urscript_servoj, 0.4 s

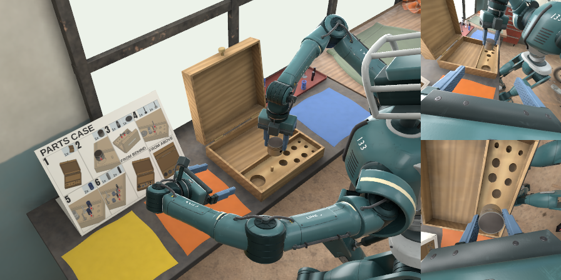R joints 122 15 -108 103 -60 77 -12, 378 -5 929, -1 -1 -100, -100 -3 1, 49. L joints 110 50 -124 66 -5 99 -105, 469 245 981, -38 -85 -37, -91 41 0, 110. Torso joints 266. Base. Camera 99 956 1907, 34 -63 -69, -90 -43 -5
servoj([2.1354, 0.2587, -1.8782, 1.8014, -1.0519, 1.3365, -0.2136]) # right
rq_move(142) # right
servoj([1.9274, 0.8717, -2.1563, 1.1475, -0.0862, 1.7228, -1.8298]) # left
rq_move(0) # left
set_torso([0.266])
set_base([0.000, 0.000, 0.0000])

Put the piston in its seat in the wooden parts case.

servoj([2.0470, 0.0328, -1.8696, 1.5645, -1.0715, 1.3255, -0.2112]) # right
rq_move(168) # right
